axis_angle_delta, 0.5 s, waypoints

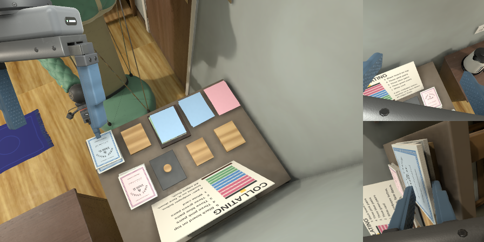R 452 -262 841, 86 -22 -45, -44 11 -89, 24. L 760 -243 1590, 62 -38 -69, -67 -71 -21, 110. Base. Camera 946 -195 1859, -28 25 -93, 64 77 2

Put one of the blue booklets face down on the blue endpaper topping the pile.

right position: 0.1 0.1 2.6; rotation: -0.28 -0.96 0.00 7.8; gripper: 0.0
left position: -0.1 0.2 0.1; rotation: -0.99 0.16 -0.06 0.1
base: 0.0 0.0 0.0
